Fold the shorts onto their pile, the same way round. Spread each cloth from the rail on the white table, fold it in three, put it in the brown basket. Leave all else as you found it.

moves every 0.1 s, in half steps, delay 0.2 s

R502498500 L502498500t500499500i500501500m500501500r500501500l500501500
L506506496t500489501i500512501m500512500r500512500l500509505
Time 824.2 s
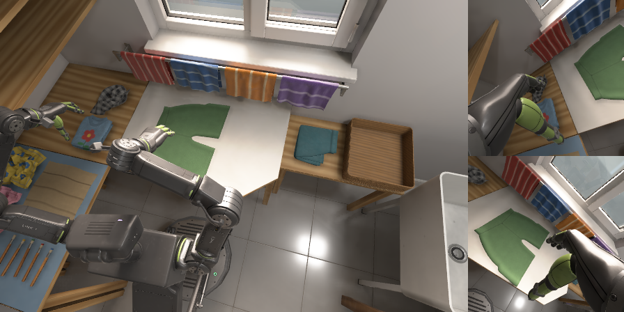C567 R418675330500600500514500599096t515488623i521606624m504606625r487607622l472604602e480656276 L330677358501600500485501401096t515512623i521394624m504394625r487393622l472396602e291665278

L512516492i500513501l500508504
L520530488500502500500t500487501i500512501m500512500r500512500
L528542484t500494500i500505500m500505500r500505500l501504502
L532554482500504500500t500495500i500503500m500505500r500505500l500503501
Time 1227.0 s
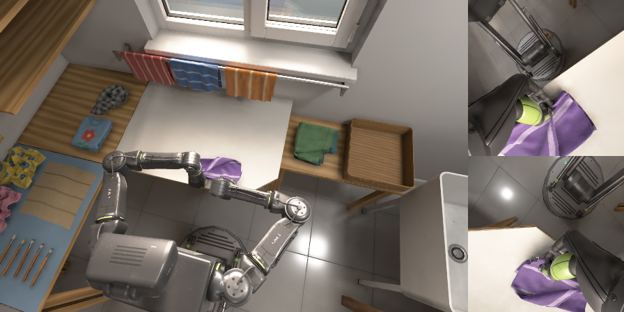C567 R476762323518564574485577437000t513537625i520551626m503549625r487547622l472549609e537711281 L435762334511587549520450584000t515462624i521447626m504449626r487449622l473444609e365705327

Lt500493499m500503499l500504500
Lt501491497i500506498m501503498l500504500
Lt502481493i499510496m501506497
Lt503472488i498515494m501509496
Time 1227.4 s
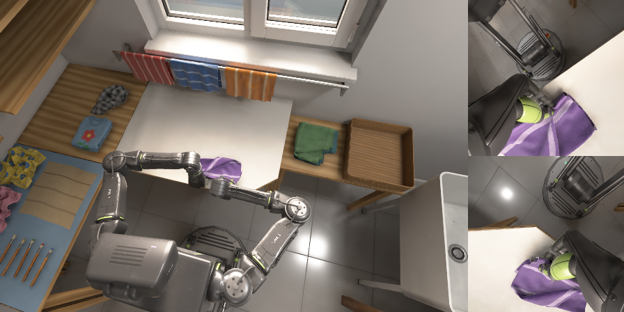C567 R476762323518564574485577437000t513537625i520551626m503549625r487547622l472549609e537711281 L435762334511587549520450584000t514463626i521450626m504451626r487453622l472449609e365705327

Lt504470487i498515493m501509496
hold
Li497515493
Lm500509495
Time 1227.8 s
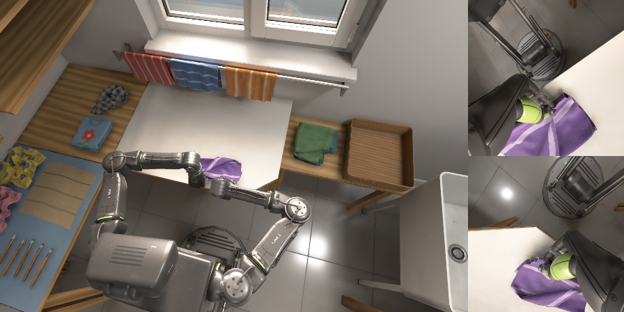C567 R476762323518564574485577437000t513537625i520551626m503549625r487547622l472549609e537711281 L435762334511587549520450584000t513461625i520450625m505452626r487453622l472451609e365705327

R498494498 L498496496502500500500
R498490496 L498490496504500498500
R497486494 L497484494508500497500
R499482494498500500500 L497480492512502497500
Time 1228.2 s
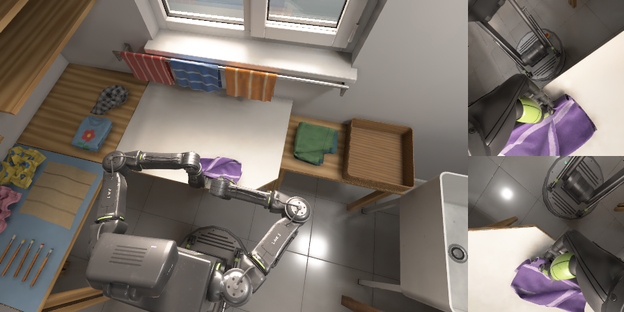C567 R476761323518564574485577437000t513537625i520551626m503549625r487547622l472549609e537711282 L435762334512586550520449583000t514460625i522451625m502452626r487453622l472451609e365705327

R499476494 L497476492514502497500
R497474494498500502500 L497474492514500497500
R497476492498500502500 L497474492514500497500
R499478492496500500500 L497476492514500497500
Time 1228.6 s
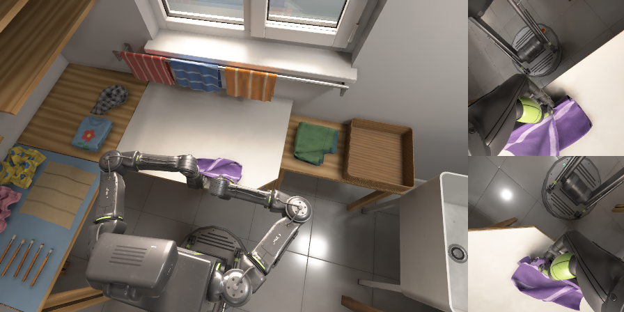C567 R475756322517565574485576436000t513537625i520551626m503549625r487547622l472549609e537708282 L435757333514580558519440578000t514460625i522451625m502452626r487453622l472451609e363702327

R499482494 L497480492510500497500
R498486496 L499484494508500497500
R498490498500502500500 L500490496
hold
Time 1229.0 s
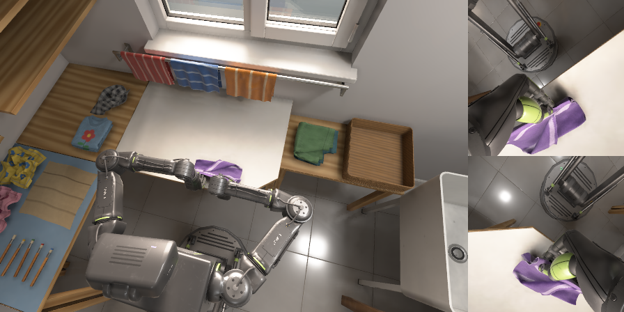C567 R475753321517567572485574435000t513537625i520551626m503549625r487547622l472549609e537707282 L434753332516575564518434573000t514460625i522451625m502452626r487453622l472451609e362700327

hold
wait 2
L500496498
R500490498 L500490498504500500500
R500480500502500500500 L500480500506500497500
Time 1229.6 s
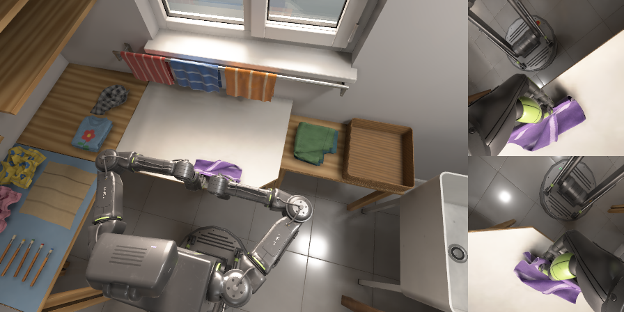C567 R475752321518567572484574435000t513537625i520551626m503549625r487547622l472549609e537706282 L435752332516575565518434573000t514460625i522451625m502452626r487453622l472451609e362700327

R500470502506498499500 L500470500508500497500
R500462504506498497500 L498462502510500497500
R500454504506500497500 L500454504512500497500
R501450506508500499500 L500452504512500497500
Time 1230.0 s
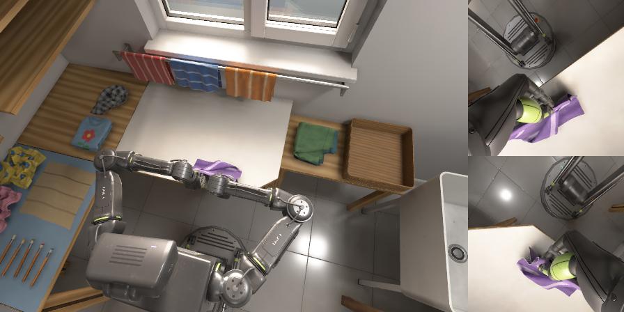C567 R476747322518564574485576437000t513537625i520551626m503549625r487547622l472549609e537703283 L435746332517571569517429569000t514460625i522451625m502452626r487453622l472451609e362697327

R503450506508500499500 L502450504514500499500
R503450508508500497500 L503450506514500499500e502464498
R503450508508500497500 L503450506512500497500
R501448508508500497500 L501450506512500497500
